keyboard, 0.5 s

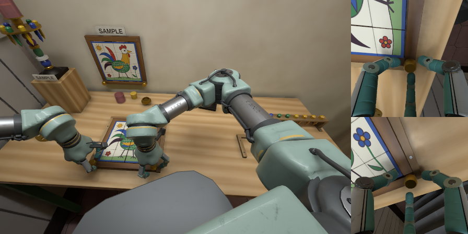R -89 533 236, 0 100 -1, 54 0 -84, 53, tips 0 -35 147, 30 17 146, -30 17 147. L -329 532 251, 0 100 0, 53 0 -85, 38, tips 0 28 146, 20 -17 146, -25 -10 145. Base. Head -21 47. Camera 571, 0 73 68, 100 0 0

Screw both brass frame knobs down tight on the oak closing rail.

R> d64 r42 w11 q1 x1 L> a62 r43 w17 z15 thumb 0 -1 1 index 2 1 0 middle 1 0 1
